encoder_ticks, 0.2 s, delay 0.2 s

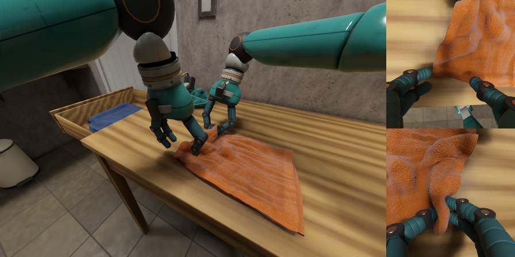R joints 73 21 -50 43 84 -90 -35, 535 -58 827, -25 31 -92, 44 88 18, 4, tips 0 -22 144, 12 -2 146, -12 -1 145. L joints 60 30 -53 105 58 -96 132, 419 26 862, 11 -13 -99, -54 -84 5, 54, tips 0 36 145, 12 -35 146, -12 -35 146. Torso joints 485. Base. Head 0 34. Camera 197 0 1060, 83 0 -57, 0 -100 0
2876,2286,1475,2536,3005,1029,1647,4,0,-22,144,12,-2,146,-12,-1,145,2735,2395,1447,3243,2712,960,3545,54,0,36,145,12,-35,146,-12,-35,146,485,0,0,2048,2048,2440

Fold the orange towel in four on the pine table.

2855,2301,1503,2549,3027,1042,1628,0,0,0,134,12,-20,134,-12,-17,135,2746,2375,1428,3167,2721,981,3463,55,0,36,145,12,-35,146,-12,-36,146,485,0,0,2048,2048,2439
